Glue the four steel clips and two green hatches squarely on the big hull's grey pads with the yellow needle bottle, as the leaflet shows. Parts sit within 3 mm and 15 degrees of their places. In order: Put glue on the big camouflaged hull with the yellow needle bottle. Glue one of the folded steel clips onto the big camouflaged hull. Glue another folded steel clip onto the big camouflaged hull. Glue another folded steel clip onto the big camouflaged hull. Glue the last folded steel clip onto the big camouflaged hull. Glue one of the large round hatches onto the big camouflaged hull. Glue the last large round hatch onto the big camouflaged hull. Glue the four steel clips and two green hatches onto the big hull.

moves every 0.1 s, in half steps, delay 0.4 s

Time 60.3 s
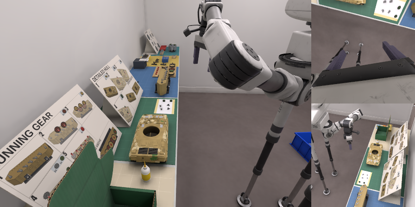C530 R552557429495600498471500596110e546528345

hold
R498500500
R490502494502500502500
R478506486504500506500e512502476
R466510478504500508500e522498462
R452512465506500512500e531502450
R443514453506502516500e539508438
R435516441504502520500e549506431
R431514429502502522500e561504427
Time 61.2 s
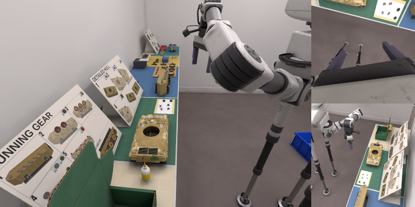C530 R549558427492600500471498596110e548528340

R429512417500504524500e569508425
R431510409498504526500e577510425
R439508401494504528500e585508429
R447506397490506528500e587508437
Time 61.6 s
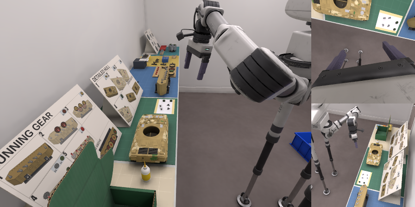C530 R537561418482598504472491596110e555530329

R455504397488506526500e587508447
R465502404486504522500e583506457
R477500414486504520500e576504467
R485498426486502516500e564502475
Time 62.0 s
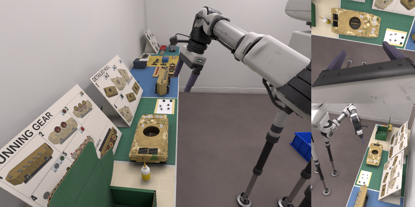C530 R523563398464593503477488597110e572532313

R491498442488502512500e548504483
R494500460492502508500e534502490
R496500478496500504500
hold
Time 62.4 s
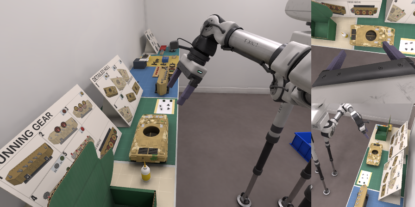C530 R514564375447585495483495598110e593533302

hold
R506484494500514500500
R512472484502530502460
R514470468504548508460
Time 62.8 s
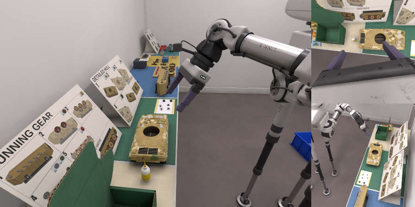C530 R513564368443582491484500599110e598534301

R511476454506562518460
R499504442512562534500e602640471
R487536434517554546460e624642489
R475562436517538548463e598660509
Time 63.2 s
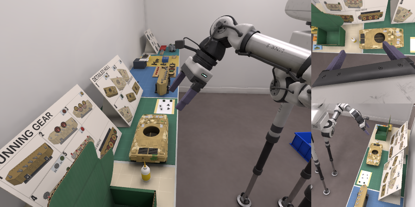C530 R515560366442581501500499600110e605543296

R465580446517520544500
R459594457514502534500
R456600465508490524500
R454600473504482518500
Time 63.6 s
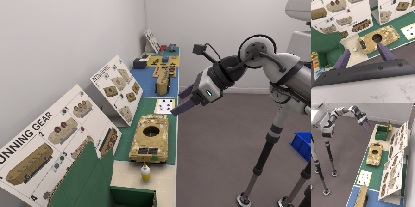C530 R514563353430561536543496590068e627575294

R456594479502478512500
R466574488500480508500
R478550492498484504500
R490526496
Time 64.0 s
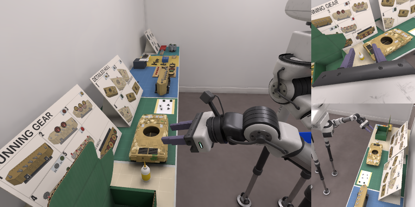C530 R504583344418539541544498590052e632605304

hold
R500500500
hold
R498502500
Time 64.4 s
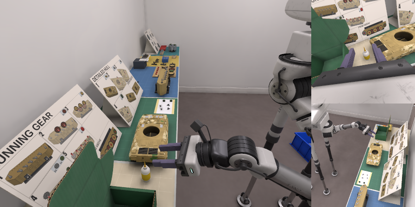C530 R497598341411534530532500595052e632614309

R492518502
R484536506
R474554512
R468566514
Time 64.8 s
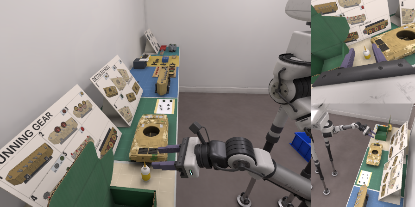C530 R497598341411534530532500595052e632614309

R464568514
R464562514
R472546510
R482530506500498500500
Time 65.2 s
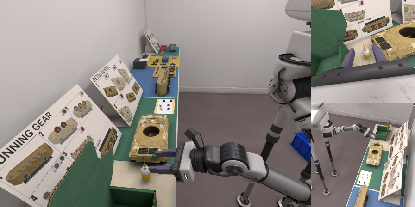C530 R494605342411535530532500595052e630618311

R492514504
R498504502
hold
R500500498500500500460
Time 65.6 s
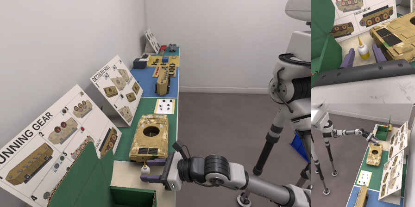C530 R486619345411534530532500595052e625624316

R500500500500500500460
R500500500500500500460
hold
R500500500500500500460
R500500500500500500469
hold
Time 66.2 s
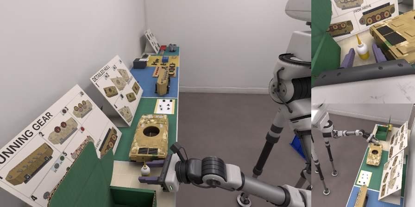C530 R485620346411534529531500595046e624624316

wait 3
R500478500
R502452502496504500500
R512428514476518502500
R522416528454534505500
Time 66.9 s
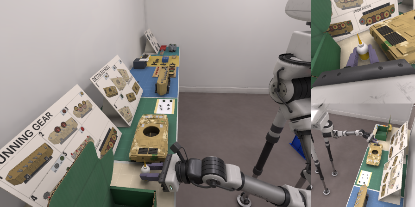C530 R485620346411534529531500595029e624624316

R522428538440542511500
R517452542436544517500
R511470544434544523500
R509478544434544525500
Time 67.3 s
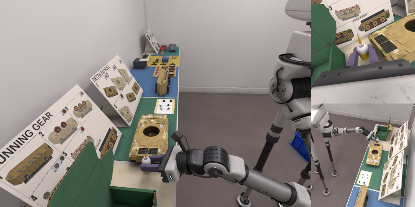C530 R488606348414539534543518588029e622612307

R507482544434544525500
R505486544434544527500
R505488544436544529500
R505490546436544529500
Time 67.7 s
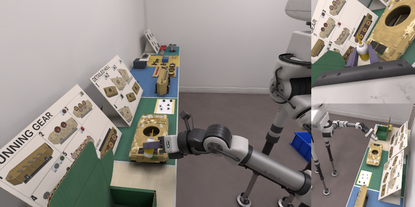C530 R491598358420545541560562550029e618594298

R503490544438544531500
R503492546438546531500
R503494546438546531500
R501494548438546531500
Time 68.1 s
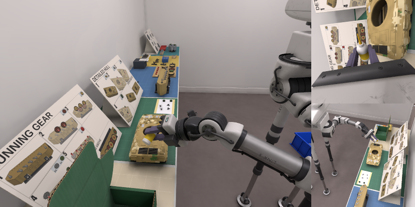C530 R492595368424549544551586492029e613581295

R499496552438546533500
R499498556438546535500
R495502560438544535500
R491504566438542535500
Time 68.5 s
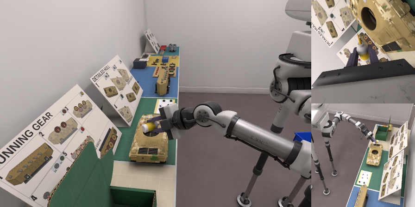C530 R493594378428552546518577439029e605567294

R487512576440536533500
R483516582442530531500
R481516570456520525500
R485514550474508516500
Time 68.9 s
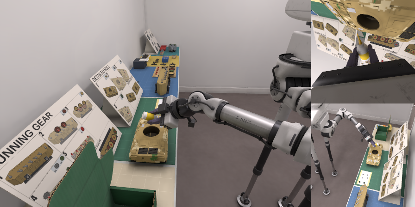C530 R492594391429555544475539411029e593555297

R492508526488502508500
hold
hold
hold
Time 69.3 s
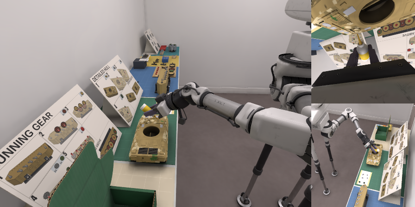C530 R488597405426555538457504410029e578552304

R512518494
R522536488
R520538488
R514530492
R508516496
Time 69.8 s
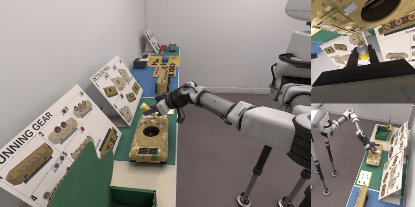C530 R488598407425555536456500410029e574554305

hold
R500500500
hold
R498498500
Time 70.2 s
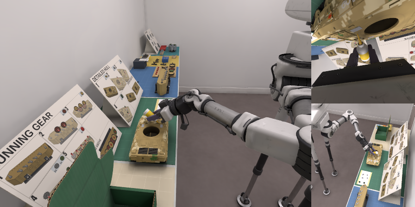C530 R492606405425555537456500410029e577560303

R488486504
R474474508
R448480507
R422492507
R416502507
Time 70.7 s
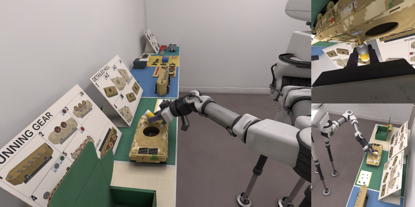C530 R491605405425555536457500410029e576559304

R426510505
R458518501
R490522498
R502514496
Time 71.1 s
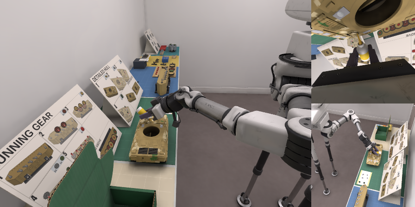C530 R478602407425555537456500410029e568555309

hold
hold
R496486510
R496474524
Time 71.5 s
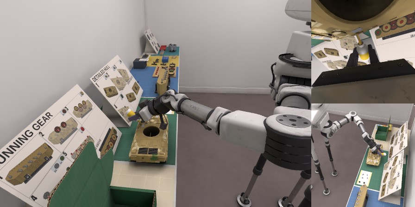C530 R471606407425555537457500410029e565558311

R509482552
R525500574
R535514582
R537520574
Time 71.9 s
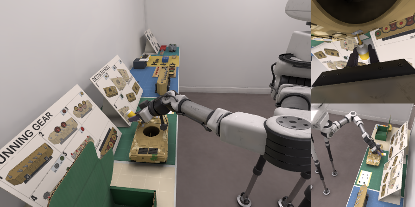C530 R470604408425555537457500410029e563556313

R529522546
R518522516
R510516502500502500500
hold
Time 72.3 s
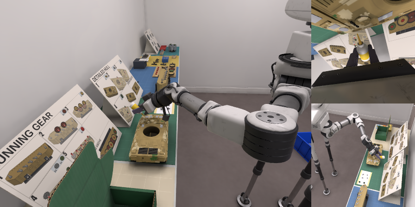C530 R476604424425555536457500410029e554561320

hold
hold
R496486502
R500474504
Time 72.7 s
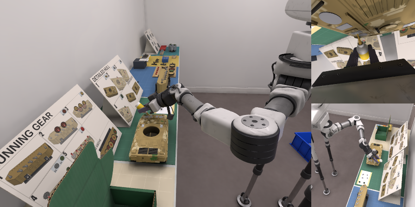C530 R480608427425555537456500410029e554564321

R522484502
R544504497
R538516492
R522520494
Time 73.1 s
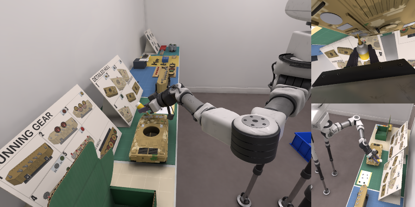C530 R479606428425555537456500410029e553561321

hold
R502504498
hold
hold
